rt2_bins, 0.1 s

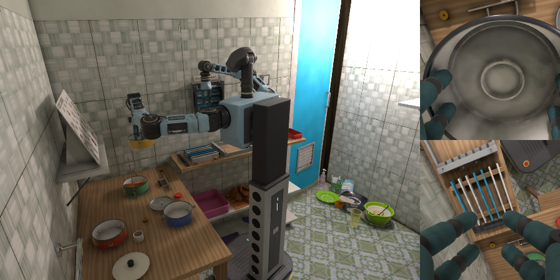R 404 -20 451, 0 0 -100, -80 60 1, 22, tips 19 -19 131, 19 19 131, -19 19 131, -19 -19 131. L 499 408 317, 5 -3 -100, -86 50 -6, 96, tips 19 69 130, 19 -44 134, -19 -43 134, -19 67 130. Base. Camera -806 987 817, 71 -60 -37, -66 -75 -5

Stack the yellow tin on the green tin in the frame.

0 128 128 128 128 128 128 204 128 128 128 128 128 128 128 128 128 128 128 128 129 142 125 128 127 129 0 128 128 128 128 128 128 128 128 128 128 128 128 128 128 128
